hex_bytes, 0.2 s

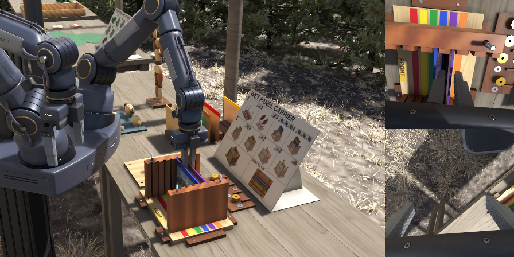R -281 488 961, 0 100 0, 27 0 96, 110. L 3 708 1300, 0 100 0, 91 0 42, 13. Base. Camera 1629, 1 41 91, 100 -2 0

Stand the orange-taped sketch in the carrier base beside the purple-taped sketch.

80080080080080080000081380C6F38028057E1E1D800800800
